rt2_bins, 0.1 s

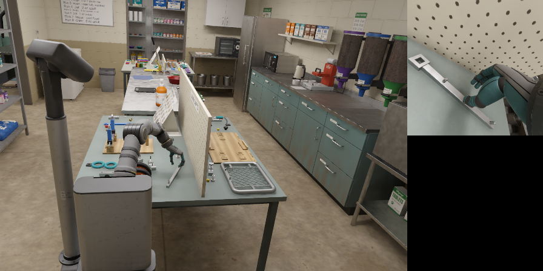R 510 -256 68, 0 0 -100, -39 -92 0, 31, tips 13 18 105, 17 61 106, 3 61 105. Base. Camera -891 -83 831, 90 -20 -38, -18 -98 8

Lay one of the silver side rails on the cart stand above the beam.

0 128 128 120 128 128 128 158 128 128 128 128 128 128 128 128 128 128 128 128
